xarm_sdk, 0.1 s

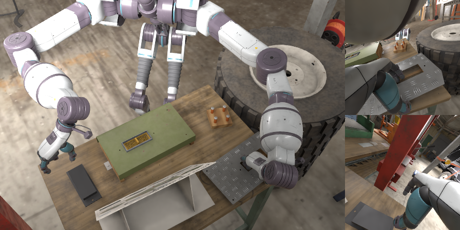R 895 -161 147, 2 -2 -100, 72 -69 2, 49, tips 22 11 153, 22 105 155, 9 54 93. L 727 583 39, -13 17 -98, 67 74 4, 71, tips 21 -12 153, 33 -104 155, 9 -104 154. Base. Camera 1430 373 1255, -60 -12 -79, -19 98 0
right.set_servo_cartesian([894.7, -161.3, 147.4, 178.7, 0.0, 46.0])
right.set_gripper_position(348)
right.move_thumb(21.6, 10.7, 153.3)
right.move_index(21.6, 105.4, 154.8)
right.move_middle(8.6, 54.2, 92.8)
left.set_servo_cartesian([726.8, 583.0, 39.1, 177.4, -12.0, 138.6])
left.set_gripper_position(508)
left.move_thumb(21.4, -12.1, 153.1)
left.move_index(33.2, -103.7, 154.7)
left.move_middle(9.2, -103.5, 154.3)
base.move(0.0, 0.0, 0.0)

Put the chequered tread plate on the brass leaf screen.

right.set_servo_cartesian([894.7, -161.2, 147.5, 178.7, 0.0, 46.0])
right.set_gripper_position(352)
right.move_thumb(21.5, 10.2, 153.3)
right.move_index(21.6, 105.7, 154.8)
right.move_middle(7.9, 54.2, 93.0)
left.set_servo_cartesian([726.4, 582.8, 25.9, 177.4, -11.9, 138.6])
left.set_gripper_position(509)
left.move_thumb(21.2, -11.8, 153.0)
left.move_index(33.2, -103.2, 154.7)
left.move_middle(9.2, -102.9, 154.2)
